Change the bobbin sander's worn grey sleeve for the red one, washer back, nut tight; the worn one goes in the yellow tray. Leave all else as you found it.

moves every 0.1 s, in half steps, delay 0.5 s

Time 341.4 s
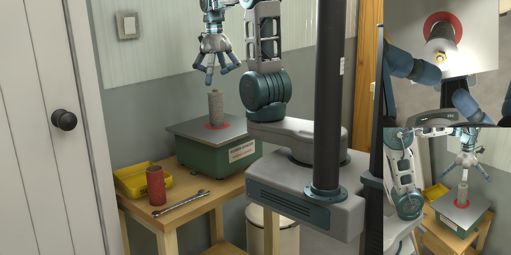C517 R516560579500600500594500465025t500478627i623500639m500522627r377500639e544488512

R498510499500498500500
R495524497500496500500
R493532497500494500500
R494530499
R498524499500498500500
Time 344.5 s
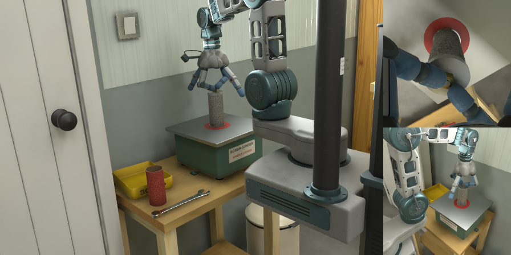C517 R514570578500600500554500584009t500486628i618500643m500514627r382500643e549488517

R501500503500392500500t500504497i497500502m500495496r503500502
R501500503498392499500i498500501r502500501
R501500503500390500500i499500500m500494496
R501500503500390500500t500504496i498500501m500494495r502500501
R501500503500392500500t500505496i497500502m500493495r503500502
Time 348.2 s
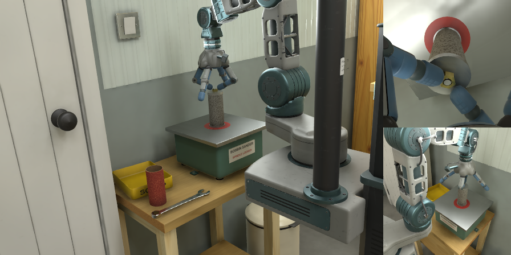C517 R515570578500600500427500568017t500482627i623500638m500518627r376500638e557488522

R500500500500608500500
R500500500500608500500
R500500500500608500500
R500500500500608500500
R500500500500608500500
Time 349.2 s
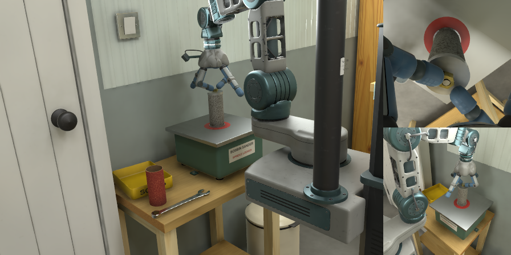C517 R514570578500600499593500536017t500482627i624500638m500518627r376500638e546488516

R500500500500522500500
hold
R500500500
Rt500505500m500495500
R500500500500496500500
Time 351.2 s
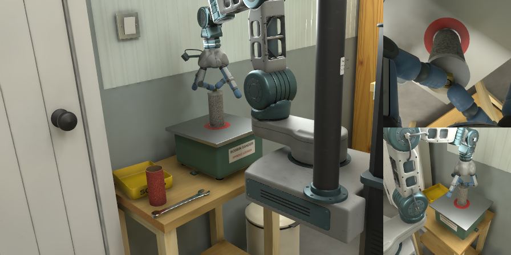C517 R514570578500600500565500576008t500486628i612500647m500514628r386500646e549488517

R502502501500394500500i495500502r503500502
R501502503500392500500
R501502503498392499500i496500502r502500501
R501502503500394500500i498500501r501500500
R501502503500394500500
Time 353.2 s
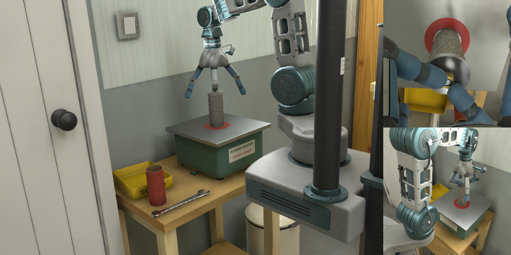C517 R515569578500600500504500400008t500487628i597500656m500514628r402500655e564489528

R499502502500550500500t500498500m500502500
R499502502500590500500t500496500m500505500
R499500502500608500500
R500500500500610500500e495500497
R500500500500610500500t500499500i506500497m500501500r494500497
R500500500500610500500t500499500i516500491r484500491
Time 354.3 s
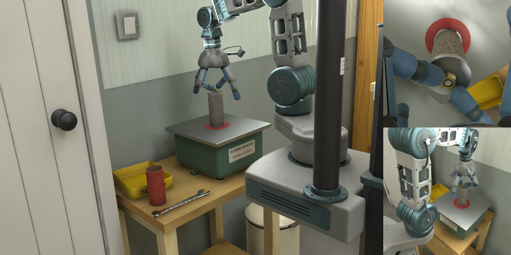C517 R515570578500600500410500456017t500482628i604500653m500519628r396500652e561488526

R500500500498608499500
R500500500500608500500i502500498
R502500501500610500500i501500499
R500500500500610500500
R500500500500608500500
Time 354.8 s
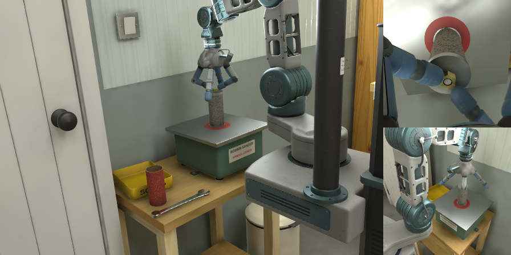C517 R514570578500600500411500545018t500482628i622500640m500519628r378500640e558488522

R500500500500608500500
R500500500500610500500
R500500500500610500500
R500500500500608500500
R502498501500608500500
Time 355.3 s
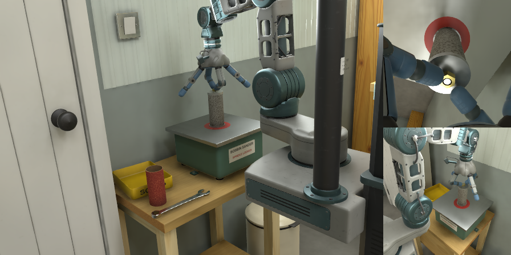C517 R514570578500600500502500600018t500482628i624500638m500519628r376500639e553488519

R500500500500608500500
R500500500500608500500
R500500500500610500500
R500500500501610498500
R500500500501602498500
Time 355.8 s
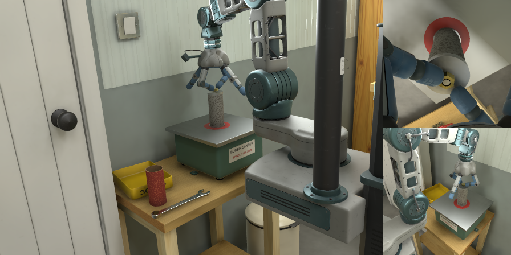C517 R514570578500600500581500559018t500482628i624500638m500519628r376500639e547488516

R500500500500562500500
R500500500500522500500
hold
hold
R500498500500496500500t500505500m500495500
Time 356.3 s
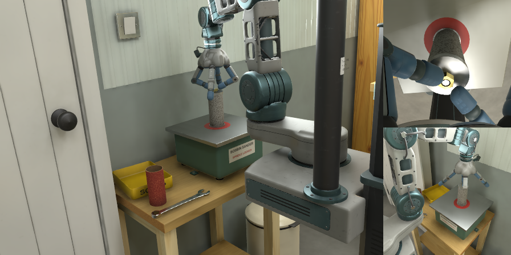C517 R514570578500600500589500454018t500482628i624500638m500519628r376500639e542488514

R502498501500494500500
R502500501500492500500t500505500m500495500
R500500500500484500500t500505500m500495500
R501500498500450500500t500500499m500499500
R501502498500412500500t500502498i498500501m500497497r501500501e521500507
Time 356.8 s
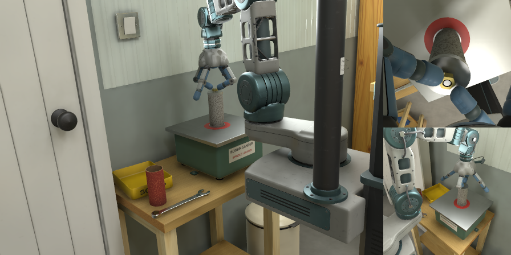C517 R514570578500600500584500445018t500482628i624500638m500518628r376500639e542488514

R501504498500394500500t500502497i496500504m500496496r503500503
R500502500500390500500i493500506r504500504
R501502498500392500500i493500505r505500504
R503502499500392500500t500503497i493500505m500496496r505500504
R503502499498392499500i493500505m500495496r506500504
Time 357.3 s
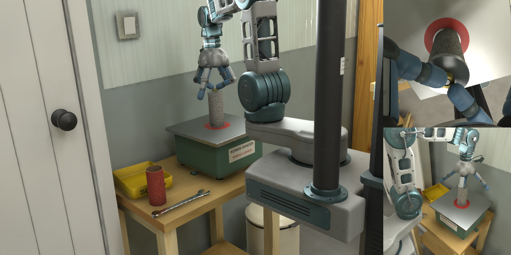C517 R514569578500600500596500471008t500486628i624500638m500514628r376500639e544488514

R502500501498392499500t500504497i493500505r507500505
R502500501497390501500i493500505m500494495r507500505
R502500501499392502500i493500504r507500505
R502500501500392500500t500505496i493500504r507500505
R502500501500392500500i493500504r507500504
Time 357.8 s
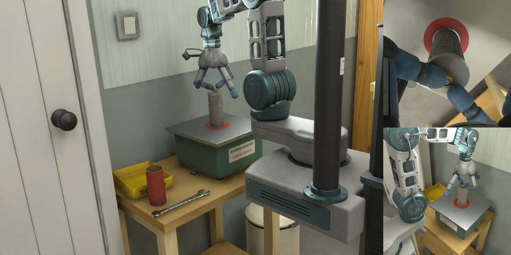C517 R514569578500600500568499573008t500486627i614500646m500514627r384500645e549488517

R504500502500392500500i493500504
R504500502500392500500
R504500502500392500500r504500502
R503500503498392499500i498500501r505500502
R501500503498392499500
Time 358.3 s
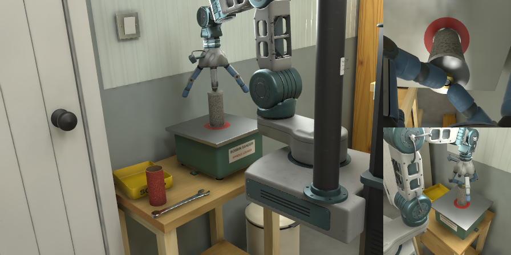C517 R514569578500600500473500596008t500486627i603500653m500514627r394500652e554488520

R501500503499392502500
R501500503499392502500
R501500503500392500500
R501500503500392500500
R501500503500392500500
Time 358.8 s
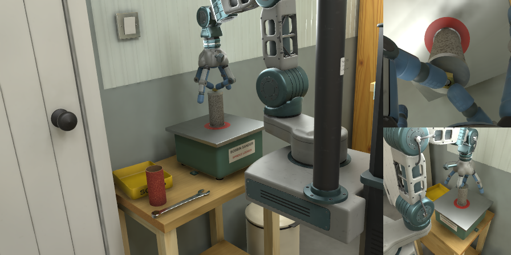C517 R514569578501600500407501538008t500486628i598500656m500514627r400500655e558488523

R501500503500392500500
R499500502500392500500
R499502502500392500500
R499502502500400500500
R499500502500436500500
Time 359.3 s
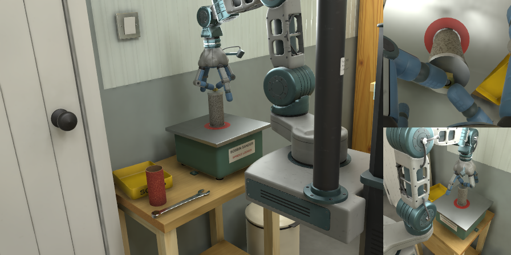C517 R515569578500600500419500441008t500486627i598500656m500514628r402500655e562488526

hold
hold
hold
Rt500502498m500497497
R499502502500512500500t500499500m500500501
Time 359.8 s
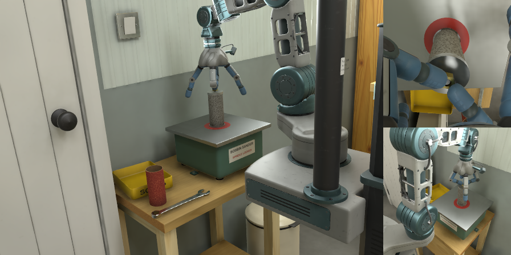C517 R515569578501600500501500400008t500487627i598500656m500514628r402500655e564489528

R499502502500550500500t500498500m500502500
R500500500500588500500t500495500m500504500
R500500500500606500500t500496500m500504500
R500500500500610500500
R500500500500610500500i512500493m500501500r489500494
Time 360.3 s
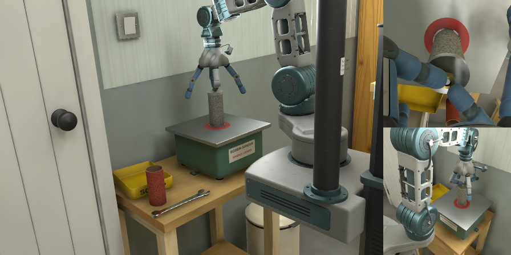C517 R515569578500600500497500400009t500486627i598500656m500514628r402500655e564489528

R500500500500608500500i515500491r485500491e494500495
R500500500500608500500i517500489r481500488
R500500500500608500500i516500489r485500490
R498500499500608500500r489500492
R500500500500610500500i507500494r494500495
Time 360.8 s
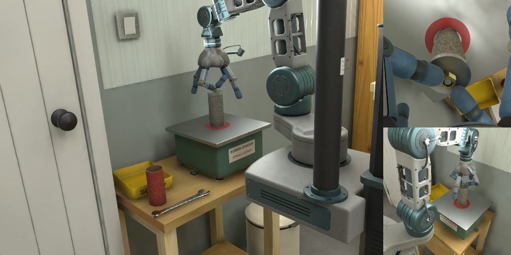C517 R515569578500600500421500439017t500482627i600500655m500518628r400500654e561488525

R502500501500610500500i504500497r497500497
R500500500500608500500r498500498
R498500499500608500500
R500500500500608500500
R500500500499608502500
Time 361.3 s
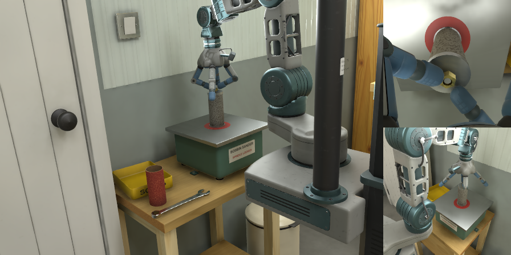C517 R515569578500600500406500535017t500482627i622500640m500518628r378500640e558488523

R500500500499608502500
R500500500500608500500
R500500500500608500500
R500500500500608500500
R502500501500610500500
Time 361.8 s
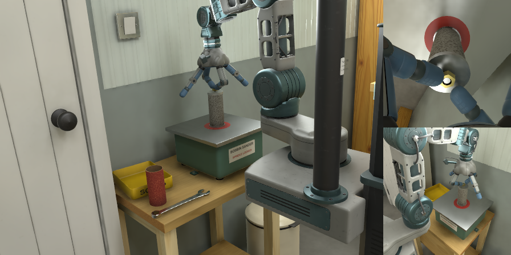C517 R514569578500600500491500600017t500482627i624500639m500518628r376500638e554488520

R500500500500610500500
R500500500500608500500
R500500500500608500500
R500500500500608500500
R501500498500608500500
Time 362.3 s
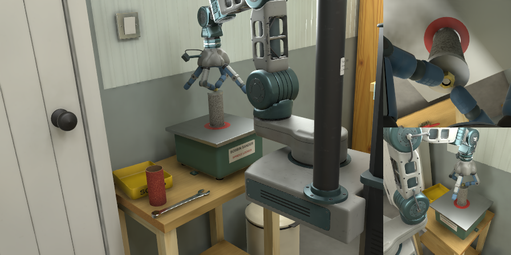C517 R515569578500600500574500568017t500482627i624500639m500518628r376500638e548488517

R501500498501600498500
R500498500501564498500
hold
hold
hold
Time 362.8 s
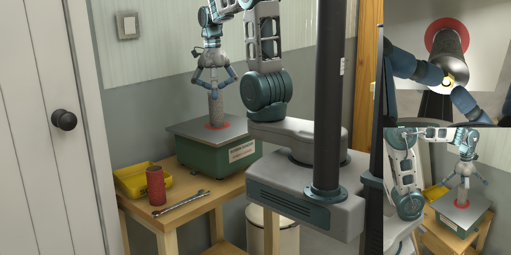C517 R515569578499600500596500473017t500482627i624500639m500518628r376500638e543488514

Rt500505500m500495500
R500500500500496500500
R500500500500492500500t500505500m500495500
R500500500500482500500t500505500m500495500e511498505
R500502500500448500500t500501499m500499499
R500502500499412502500t500502497i499500501m500496496r503500502
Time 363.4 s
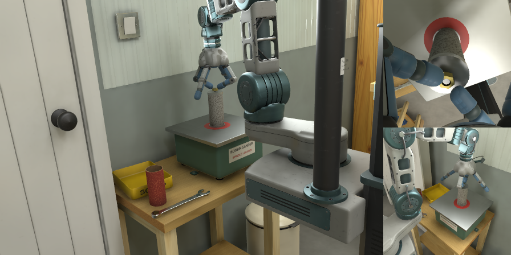C517 R515569578500600500585500447017t500482627i624500639m500518628r376500638e542488513

R500504500499394502500i497500503r507500506
R502502501500392500500i495500504
R502500501500392500500i495500504r505500504
R502500501500392500500i495500504r507500505
R502500501500392500500t500503497i493500505m500495496r507500505
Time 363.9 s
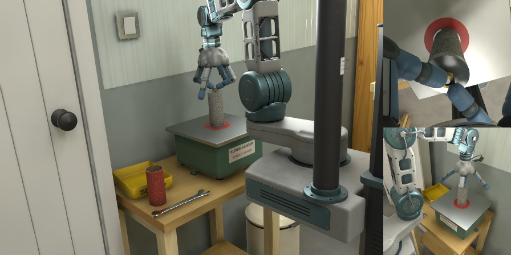C517 R514569578500600500598500482008t500487628i624500639m500514628r377500639e544488514

R502500501500392500500i493500505r507500505
R502500501498392499500t500504497i493500505r507500505
R502500501500392500500i493500505m500494495r507500504
R502500501500394500500t500505496i493500505r507500504
R502500501500394500500i493500504r507500504
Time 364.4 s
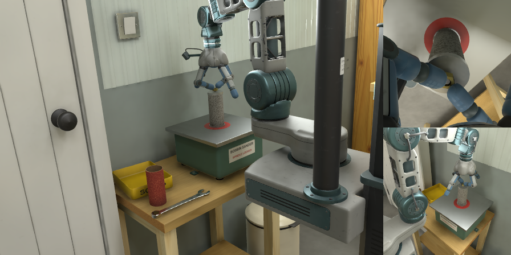C517 R514569578500600500567500575008t500486627i616500645m500514627r387500647e549488517

R502500501498392499500r507500503
R502500501500392500500
R502500501500392500500i496500502r503500502
R503500503500392500500
R501500503498392499500i496500502
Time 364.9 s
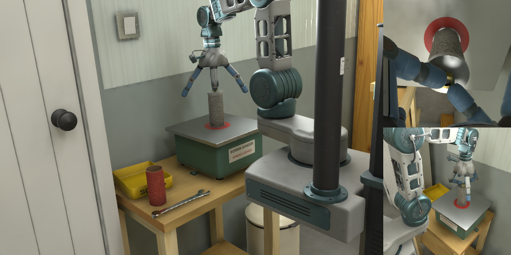C517 R514569578500600500472500596008t500486627i605500652m500514627r397500653e554488520

R501500503500392500500
R501500503499392502500
R501500503500394500500
R501500503500394500500
R501500503500392500500
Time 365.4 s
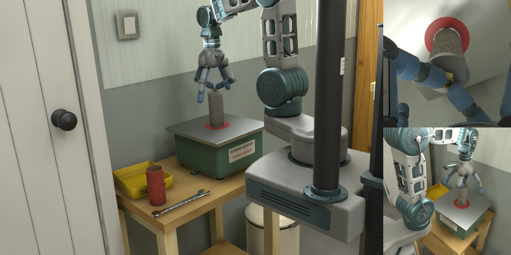C517 R514569578500600500404500527008t500486627i600500655m500514627r402500656e558488523

R501500503500392500500
R499500502500392500500
R499500502500392500500
R499500502500400500500
R499500502500436500500
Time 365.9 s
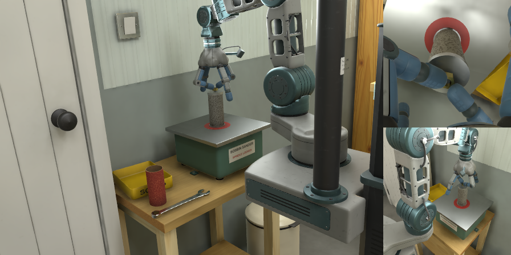C517 R515569578500600500419500441008t500486627i599500655m500514627r402500656e562488526

hold
hold
hold
Rt500502498m500497497
R499500502500512500500t500499500m500500501
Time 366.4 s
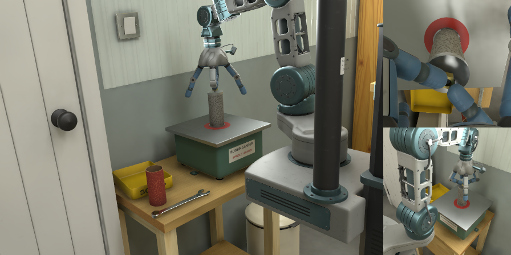C517 R515569578500600500504500400008t500487627i599500655m500514627r402500656e564489528

R499500502500550500500t500498500m500502500
R500502500500588500500t500495500m500504500
R500502500500606500500t500496500
R500500500500610500500
R500500500500610500500i502500499r498500499e494500495
R500500500500608500500i513500492r486500492
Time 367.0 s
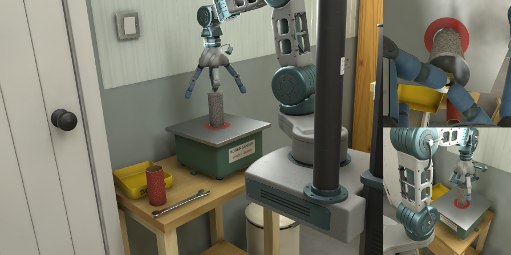C517 R515569578500600500490500401010t500486627i599500655m500515628r402500656e564489528

R500500500500608500500i517500490r481500488
R498500499500608500500i517500489r483500488
R498500499500608500500i513500490r487500490
R500500500498608499500i508500493r491500493
R500500500498608499500i506500495r494500495
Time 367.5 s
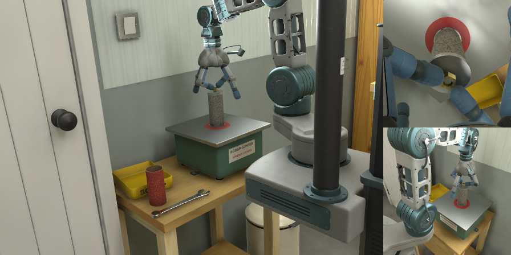C517 R515569578500600500410500455017t500482627i602500654m500518628r398500654e562488525

R500500500500608500500
R502500501500608500500i502500498
R502500501500608500500
R500500500500608500500
R500500500500610500500
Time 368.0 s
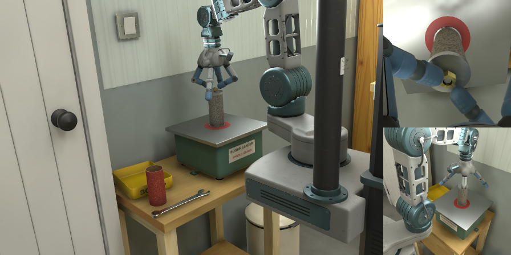C517 R514569578500600500415500553017t500482627i622500640m500518628r377500639e557488523

R500500500500610500500
R500500500500608500500
R500498500500608500500
R500498500500608500500
R500500500501608498500
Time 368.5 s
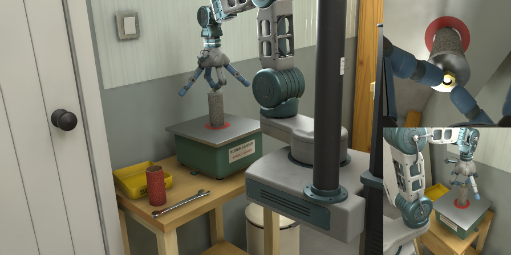C517 R515569578500600500490500599017t500482627i624500639m500518628r376500639e553488519

R500500500501608498500e487500490
R500500500500608500500
R500500500502608501500
R500500500500608500500
R499500497500600500500
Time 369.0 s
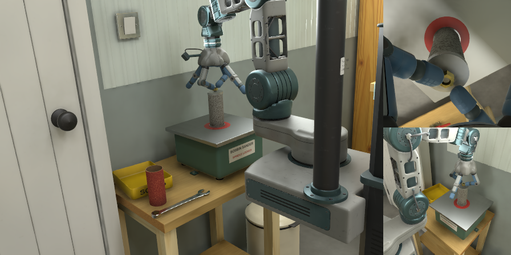C517 R515569578500600500585500552017t500482627i624500639m500518628r376500639e547488516

R500500500500562500500
R500500500500522500500
hold
hold
R500500500501498498500t500505500m500495500
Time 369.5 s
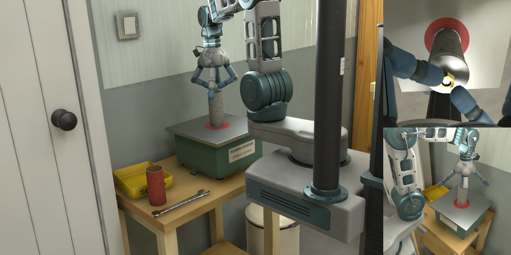C517 R514569578500600500594500465017t500482627i624500638m500518628r376500639e543488514

R500500500501494498500
R500500500500492500500t500505500m500495500
R502500501500484500500t500505500m500499500
R500500500500448500500t500501499m500498498
R500502500500412500500t500501497i498500502m500497496r502500502
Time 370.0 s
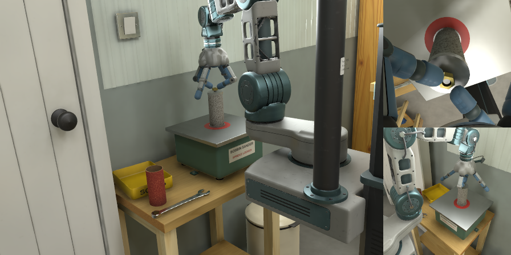C517 R515569578500600500586500448017t500482627i624500638m500518628r376500639e542488514

R503502499500394500500i496500504m500496496r504500504
R502500501500392500500t500503498i495500504m500496497r505500504
R500500500500392500500i495500504m500496498r504500504
R502500501499392502500t500504498i495500504m500495498r505500504
R502500501498392499500t500504497i493500505m500495496r507500505e526500516
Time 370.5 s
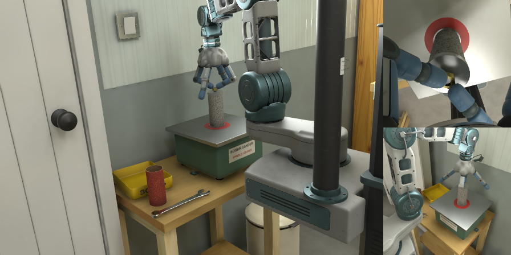C517 R514569578500600500597500475009t500487628i624500639m500515628r376500639e544488514

R502500501498392499500i493500505m500494496
R502502501500392500500i493500505m500494495r506500505
R502502501499392502500t500505496i493500505r507500505
R502500501498392499500i493500505r507500504
R502500501498394499500m500493495r502500502
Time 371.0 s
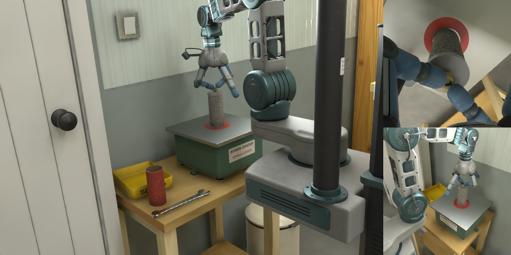C517 R514569578500600500573500568008t500486628i617500645m500514628r383500644e549488517

R502502501500394500500i498500501r502500501
R502502501499392502500i501500499r503500502
R502500501500392500500r501500501
R502502501500392500500i498500501r501500501
R501502503500392500500i497500502r499500499
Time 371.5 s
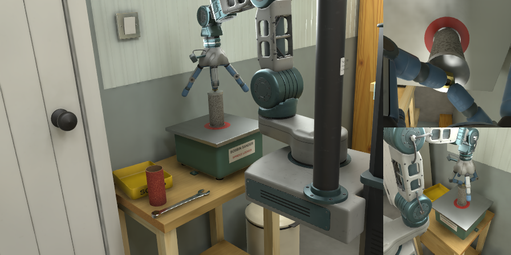C517 R514569578501600500471500596008t500486628i605500653m500514628r394500652e554488520

R501502503498392499500i496500502r497500498
R501502503500392500500
R501502503500392500500
R501502503500394500500i498500501r498500499
R501502503500394500500
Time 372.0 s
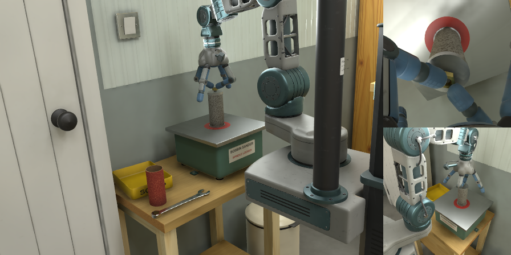C517 R514569578500600500407500535008t500486628i605500653m500514628r395500653e559488523

R501502503500392500500
R501500503500398500500
R500498500500436500500
R500496500
R499492502
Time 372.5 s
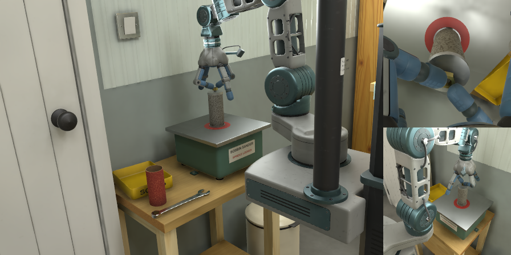C517 R514568578500600500427500432008t500486628i601500655m500514628r392500651e562488526

R500488500
R500484500
R500484500
R500490500
R500496500
